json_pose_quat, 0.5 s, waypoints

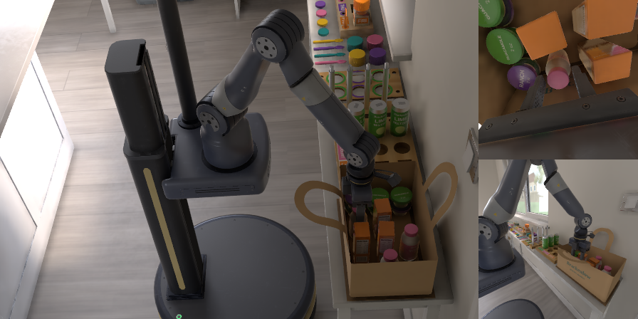R 409 -231 111, -1 0 -100, 0 -100 0, 47. Base. Camera 257 -1338 1468, -9 69 -72, 99 2 -11
{"arm": {"position": [0.409, -0.231, 0.111], "rotation": [0.001, -1.000, 0.002, 0.004], "gripper": 0.047}, "base": [0.000, 0.000, 0.000]}

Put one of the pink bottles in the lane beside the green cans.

{"arm": {"position": [0.409, -0.230, 0.111], "rotation": [0.001, -1.000, 0.001, 0.004], "gripper": 0.029}}
